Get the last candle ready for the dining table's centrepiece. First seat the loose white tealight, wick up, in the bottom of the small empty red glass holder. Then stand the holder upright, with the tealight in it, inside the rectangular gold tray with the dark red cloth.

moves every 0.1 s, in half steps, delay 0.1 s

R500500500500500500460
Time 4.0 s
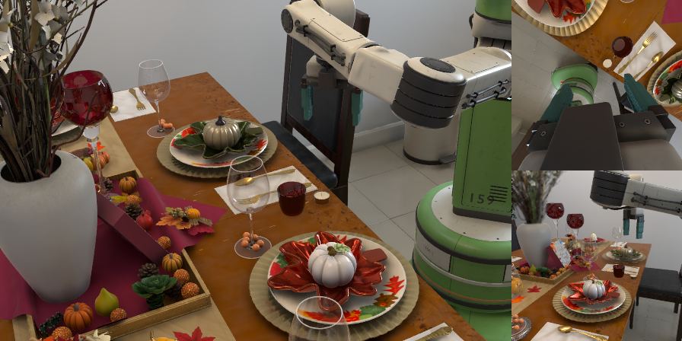C530 R531651564500600500407500537094e559603487

R499504504500504500460
R495512511500510500460
R493524521500520500500
R490538530500530500460
R488554534500536500460
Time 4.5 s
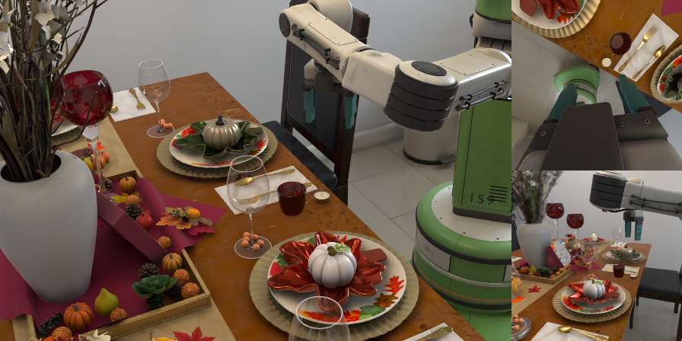C530 R530654566500600500410500544078e557605489

R487568536500538500460
R487576538500538500460
R487582538500536502464e469546526
R488574530500530502500e473538522
R491558521500522500500
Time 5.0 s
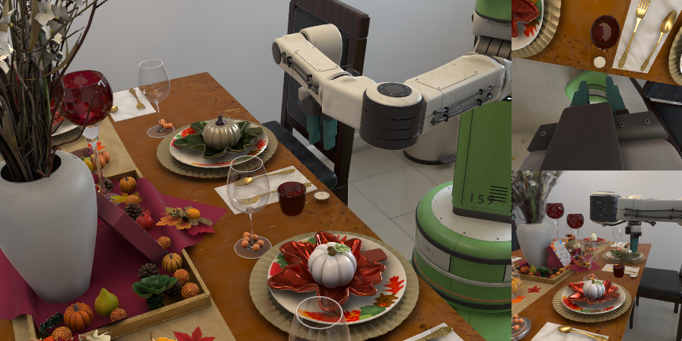C530 R526674577500600500432500573028e548616496

R496536513500514500500
R499514506
hold
hold
Re500498500
R500504500
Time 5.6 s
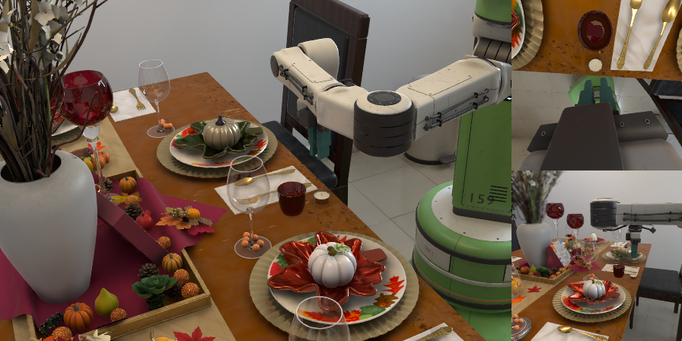C530 R525680579500600500439500579015e545621499

R500518500e500518500
R500534500e500536500
R500546500e500546500
R500554500e500550500
R500554500e500552500
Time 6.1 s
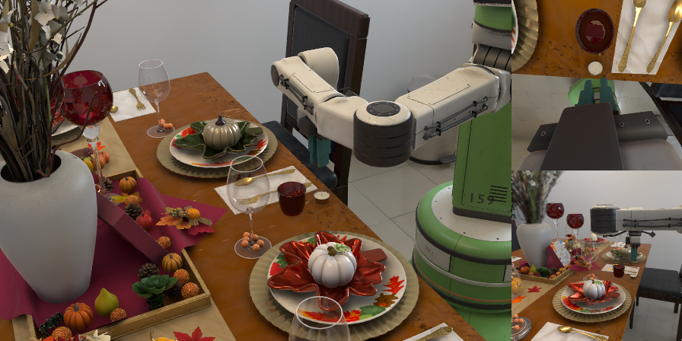C530 R525687579500600500438500579015e545627499

R500548500e500550500
R500542500e500546500
R500540500e500542500
R500528500e500532498
R500512500
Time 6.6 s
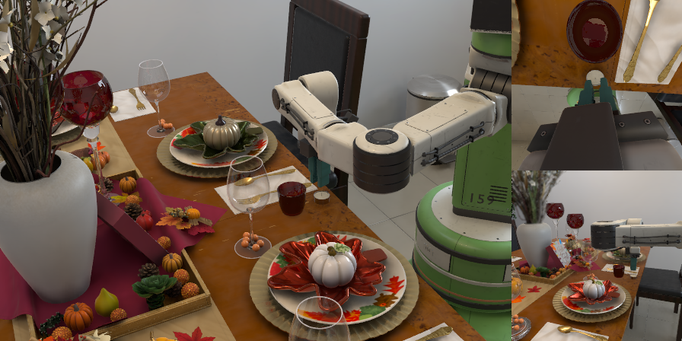C530 R525700579500600500438500579015e545640499

R502502500
hold
hold
hold
hold
R500506500
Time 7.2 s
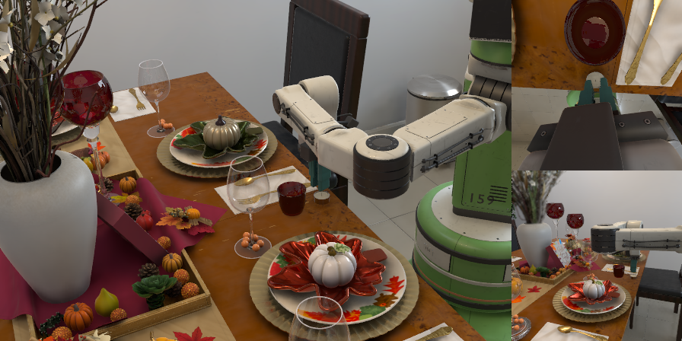C530 R525702579500600500438500579015e545642499

R502514500
R504524499
R504528499
R502526498
R502518500
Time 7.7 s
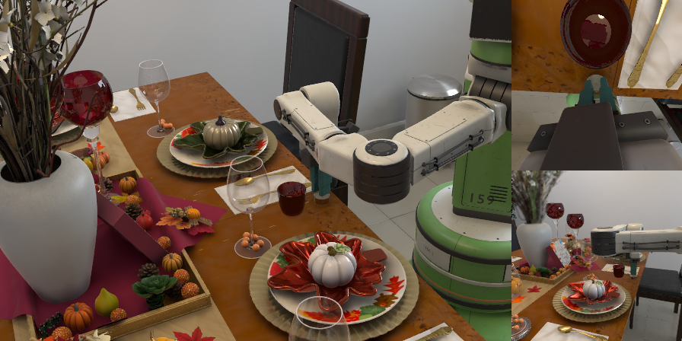C530 R526706579500600500438500579015e545645499

R500512500
R500514500500500500486
hold
hold
hold
hold
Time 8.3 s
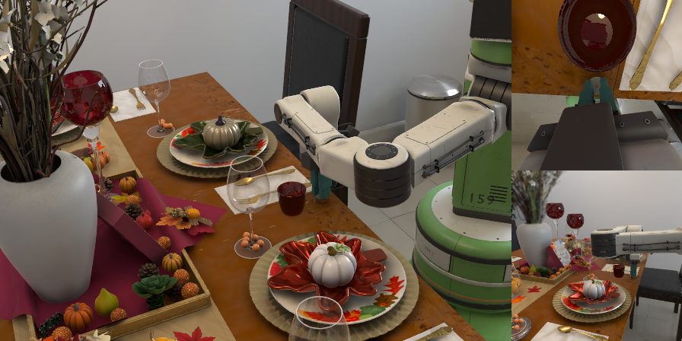C530 R526707579500600500438500579015e545646499

hold
hold
hold
R502506500
R502492500
R502468500
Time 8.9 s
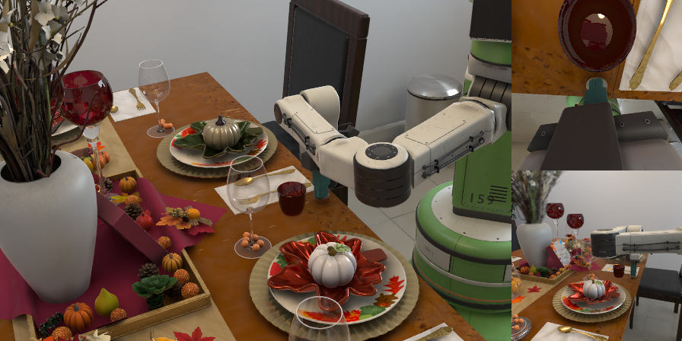C530 R526707579500600500438500579000e545646499

R498440500
R496424499
R489422493e504448497
R469440480e509456493
R449464466
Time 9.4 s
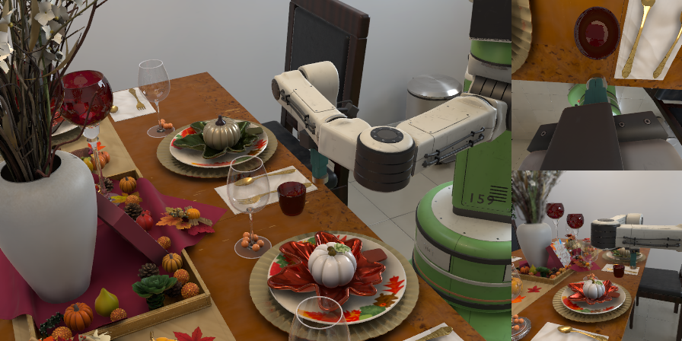C530 R524691577500600500438500579000e546638498

R436486460
R436498458
R449504468
R469502480
R485500492
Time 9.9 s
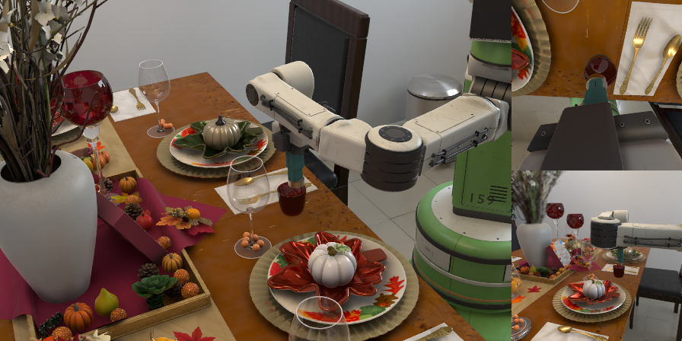C530 R510689568500600500438500579000e548636495

R496500497
hold
hold
hold
R499510504
R497520506
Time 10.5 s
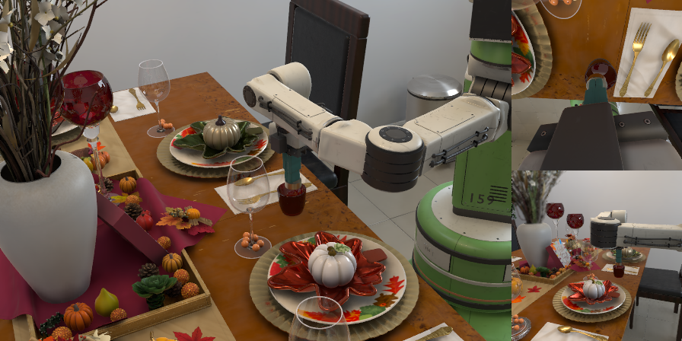C530 R509689567500600500438500579000e548636495

R495536509
R495546509e493522507
R499554506e496526503
R501554504
R500546502
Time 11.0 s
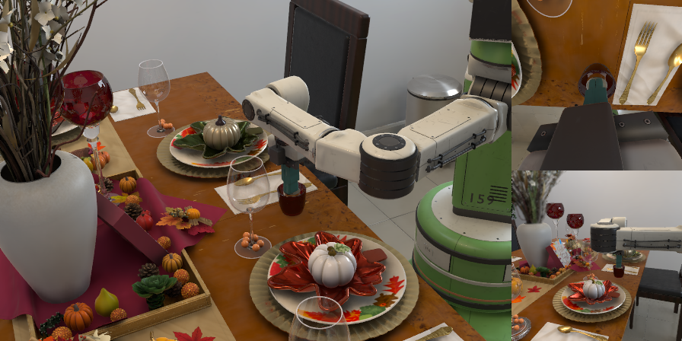C530 R508698569500600500438500579000e547641497

R500534500
R500522500
R500512500500500500514
R500508500
hold
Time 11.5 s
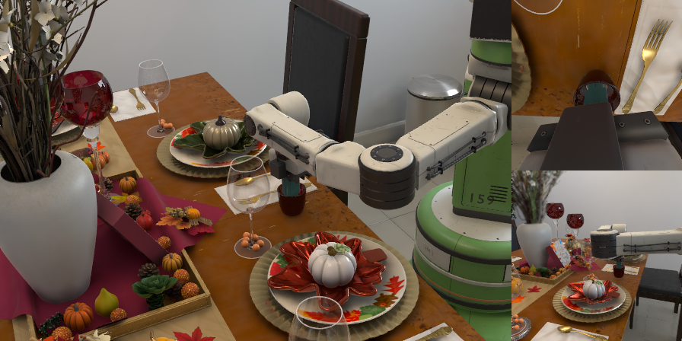C530 R508706569500600500438500579000e547646497

hold
hold
hold
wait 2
R502498500
R502482500
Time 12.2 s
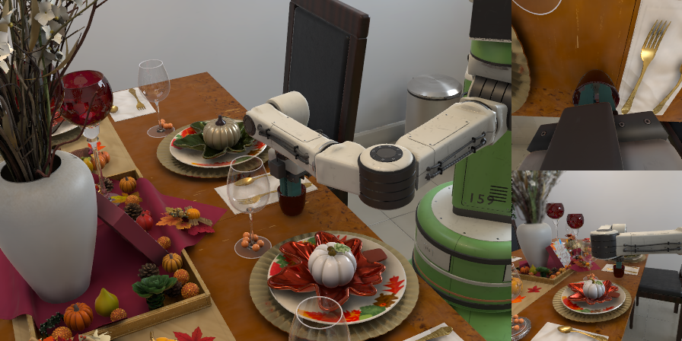C530 R508706570500600500438500579012e547646497

R502452500e500468498
R500432500498500502512
R499442496495500509500
R501464494490500515500
R501482492485498524500
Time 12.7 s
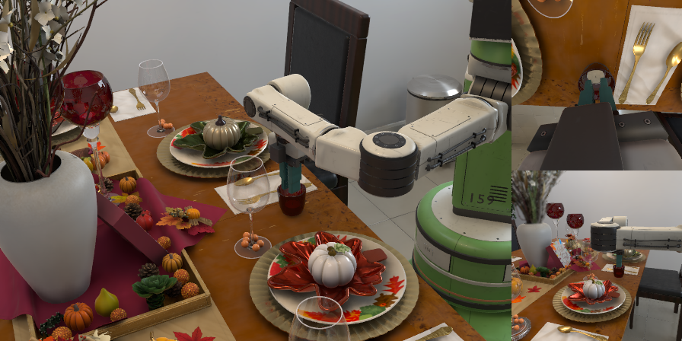C530 R508695569497600498438500579014e547639497

R501492490482498529500e499458508
R503498490480500531500
R503498490480500531500
R503498490480498529500
R503498490478498529500
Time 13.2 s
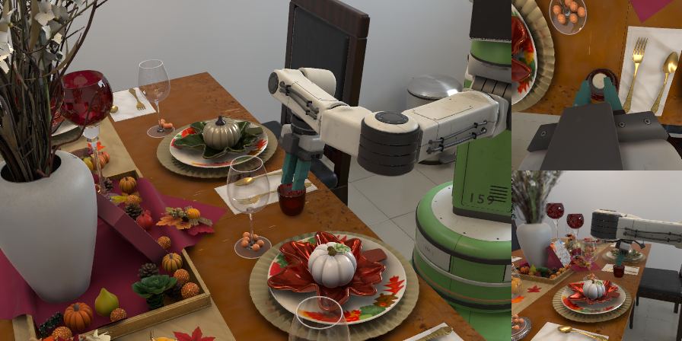C530 R508693567473595482438497579026e547629498

R505498489478498531500
R505498489480498531500e484472528
R503496490480498531500
R503496492480500529500
R503496494485500522500
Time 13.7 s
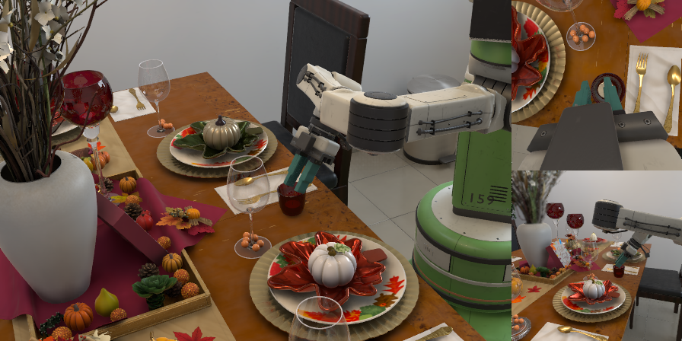C530 R509692564449579465438495578026e543622505

R503496496490498515500
R502498498493498509500
hold
hold
R500498500
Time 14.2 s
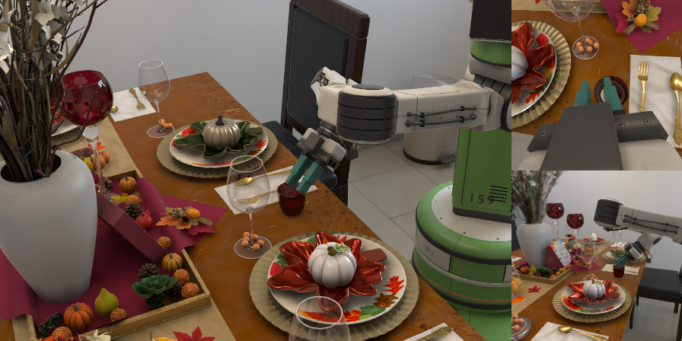C530 R510692563440568458438494578026e539622510

hold
hold
R500508500e499492504
R500516500e497488508
R500522500e494490515
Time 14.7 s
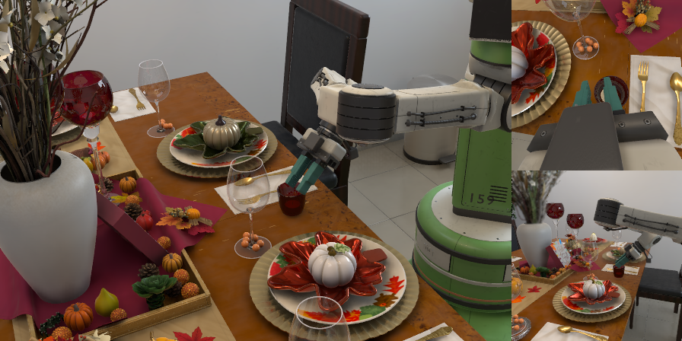C530 R510692562440568458438494578026e539621511

R500526500e493498509
R500526500e493506505
R500524500e493512507
R500518500
R500512500
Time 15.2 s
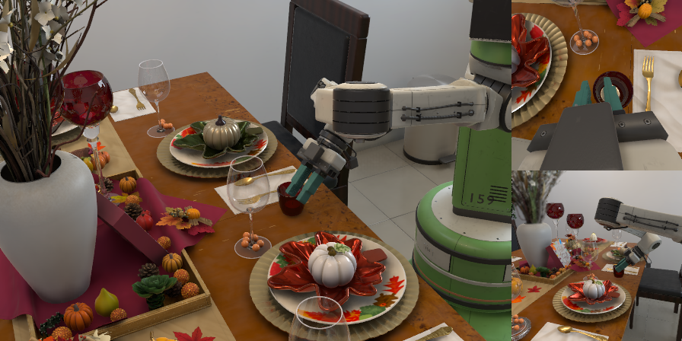C530 R509698562440568458438494578026e538621514

hold
hold
R500500500500500500474
hold
hold
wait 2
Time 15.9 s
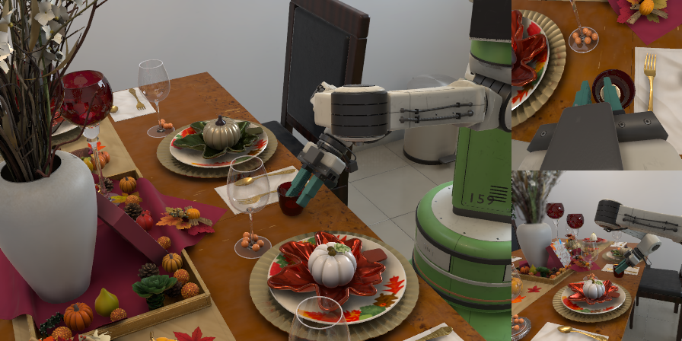C530 R509700562440568458438494578021e537622514

hold
hold
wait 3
R497482496
R493464493500502500500
R488438487500504500500e531448476
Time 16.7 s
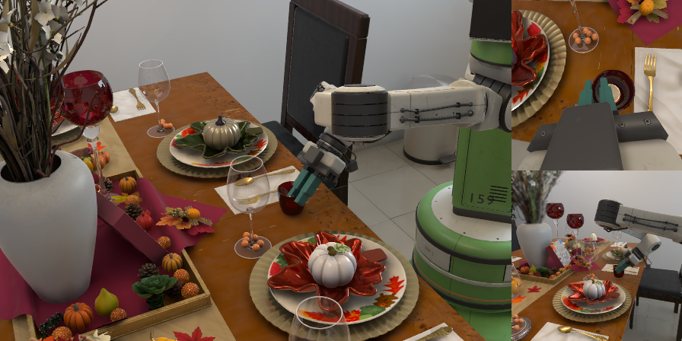C530 R509699562440568458438494578014e538622513

R486418484500504502500e542432470
R487398481500506502500e555430460
R487390480500508500500e562454447
R485388476500508500500e563468443
R482388472500508500500e559486444
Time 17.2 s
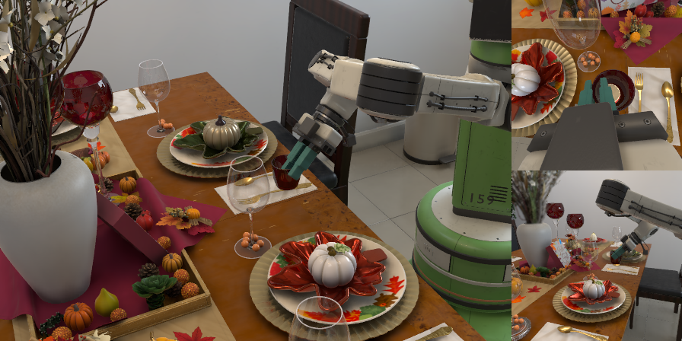C530 R506677558438568461442494581014e550607504

R482390468500508502500e562484447
R479394460500508502500e564484453
R471400451500508502500e556504452
R462410441500508500500e550516453
R452430428500508500500e549518457
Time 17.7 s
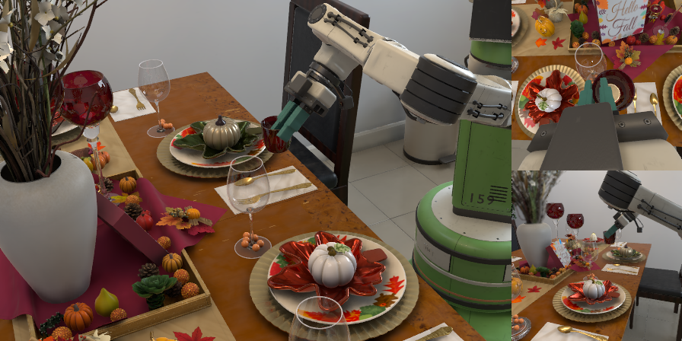C530 R501651550435568466448493585014e566604490

R445446419498508500500e548516463
R438472411498508502500e542526464
R434492410500508502500e530538468
R432512410500508502500e520546471
R432526414500508500500e511550476
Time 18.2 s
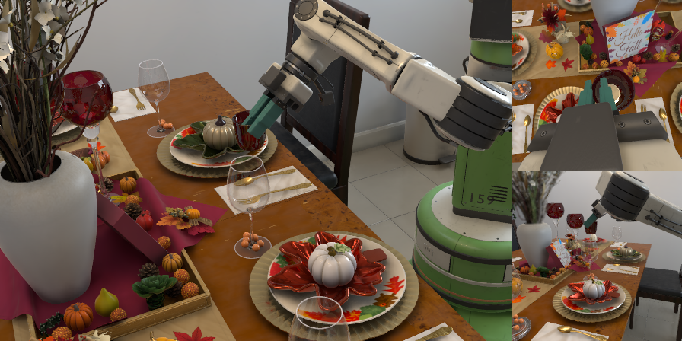C530 R486637527433568471455493589014e577611481

R433538418498510500500e507554479
R433546420500510500500e500558484
R435554424500510502500e494558489
R436560430500510502500e491554493
R441562439500510500500
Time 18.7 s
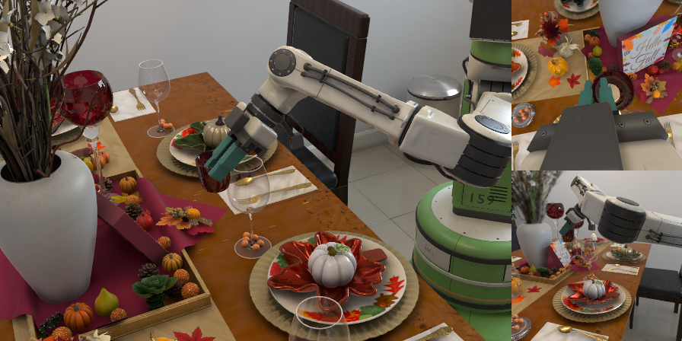C530 R468647505431568477462493592014e578625476

R449560448500508500500
R461550465
R475538479500504500500
R487520494
R496506499
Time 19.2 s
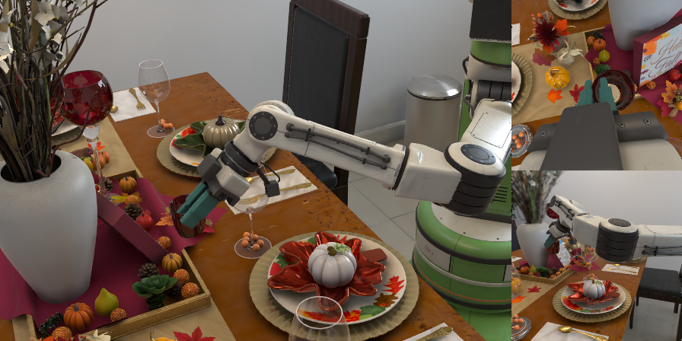C530 R457661492430568481468494594014e575636476

hold
hold
R484500502500506502500
R464502503500512502500
R439504500500518500500
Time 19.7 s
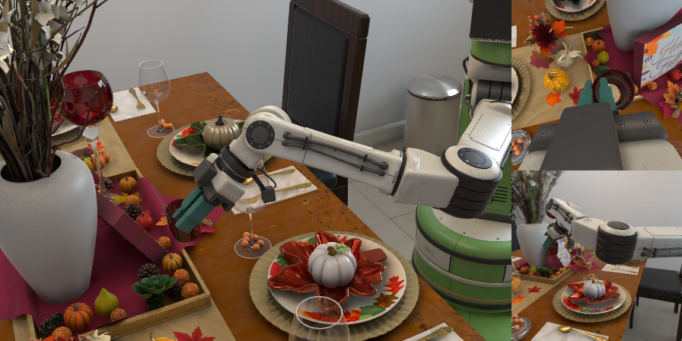C530 R454662492429568483471493596014e574637476

R421504498500524500500
R409510498500530500500e429518546
R405512499500530502500
R411516500498528502500
R421522500498524502500
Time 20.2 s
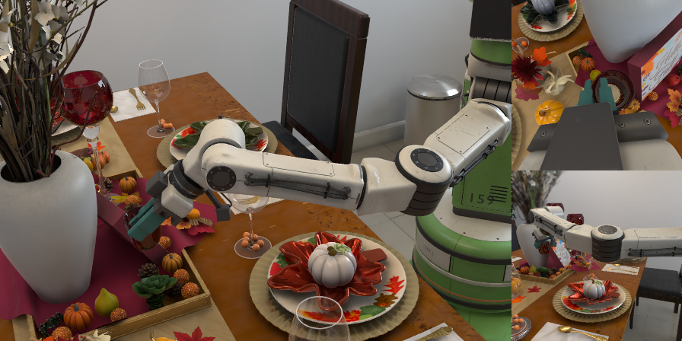C530 R432665491427568501494493600014e558642486

R434532501500520502500
R448550503500514502500
R465564509500510500500
R480564513
R488560518
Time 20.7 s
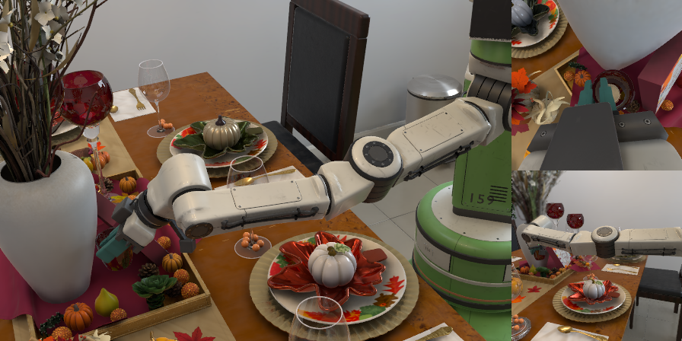C530 R418677492428568511509493599014e541646504

R490550519
R493540521
R494534517
R496530517
R496526515
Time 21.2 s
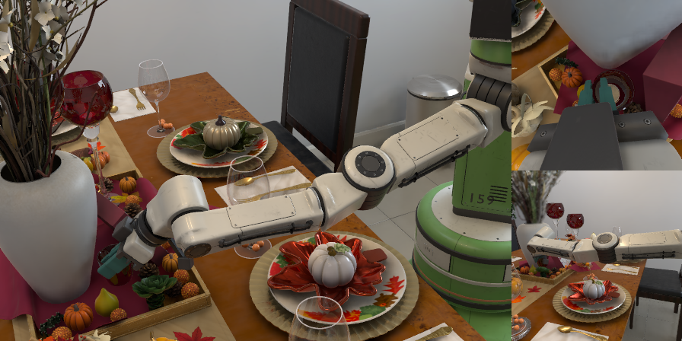C530 R416690497428568511509493599014e539653508

R498520514
R498518512
R497516508
R499514506
R501512504
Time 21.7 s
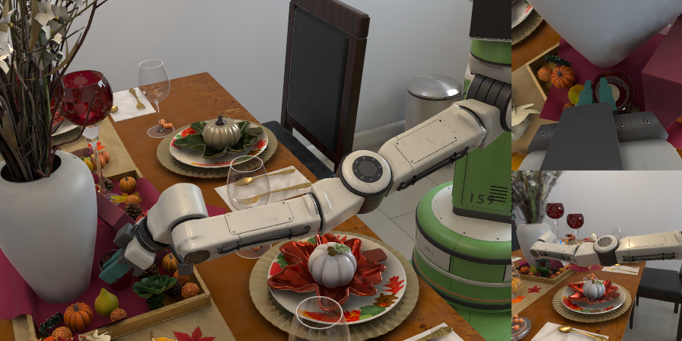C530 R415695500428568511509493599014e538656510

R500510502
R500510502
R500508502
R500506502
R500502500
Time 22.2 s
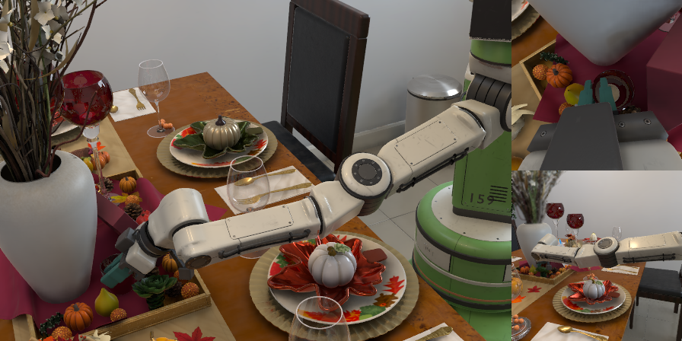C530 R415698500428568511509493599014e538658511

hold
hold
hold
R500500500
R500502500
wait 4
R500500500500500500510
R500500500500500500509
hold
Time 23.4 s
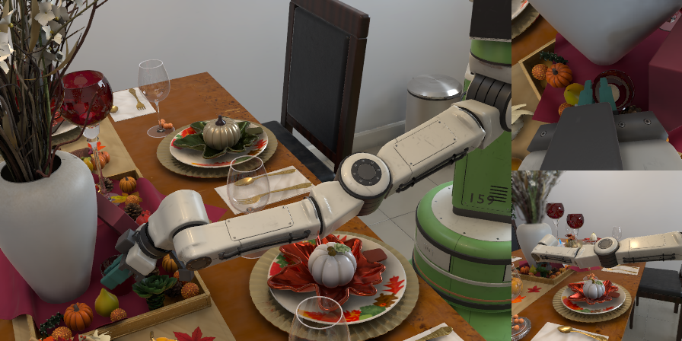C530 R415698500428568511509493599014e538658511

hold
R500500502
hold
R500496500
R500482500
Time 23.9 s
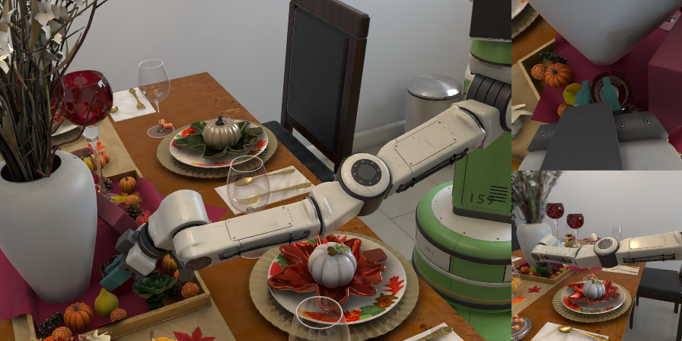C530 R415699500428568511509493599023e538658511

R502464498
R511444490
R522428483500500500540e524468454
R538418479500500500540e542470438
R556420478500500500540e555476426
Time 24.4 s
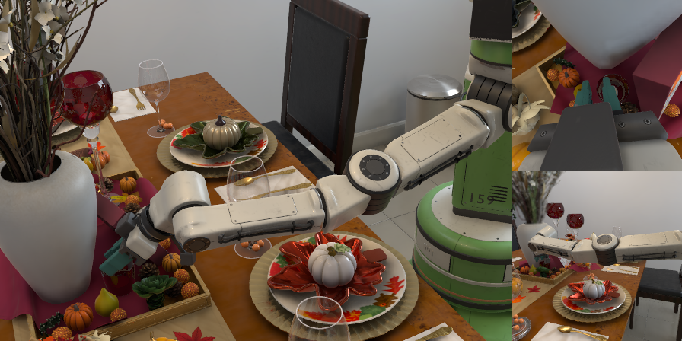C530 R418686498428568511509494599023e541654506

R566422481500500500540e563476425
R571426485500500500540
R569434489500502500540
R565440489500502500540
R552454493500500500539
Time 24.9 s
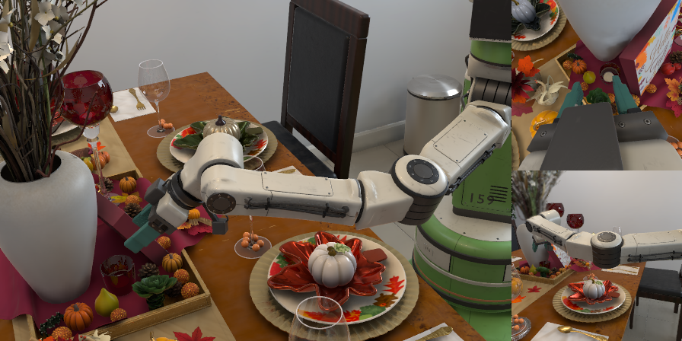C530 R435667494427568511509494599060e556647488

R538468495
R520482497
hold
hold
hold
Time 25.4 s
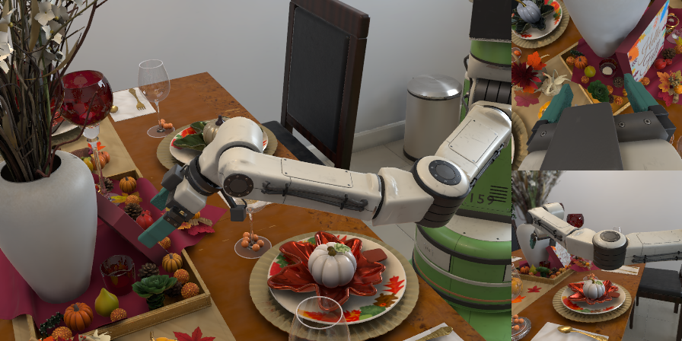C530 R442661493427568510509494599094e563645482

hold
hold
hold
hold
hold
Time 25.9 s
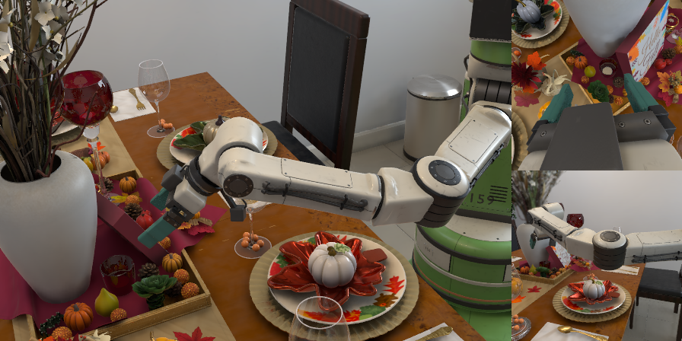C530 R442661493427568511509494599094e563645482

hold
